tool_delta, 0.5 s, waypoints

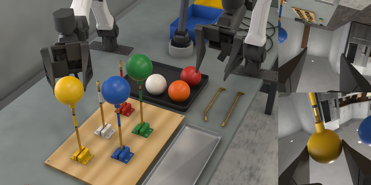R -208 586 805, 13 -1 -99, 99 -1 13, 75. L 165 574 837, -46 40 -79, 87 1 -50, 75. Camera 842, -3 60 80, 100 4 0

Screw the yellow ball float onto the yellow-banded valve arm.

R500499535501501500499 L500500500500500500499
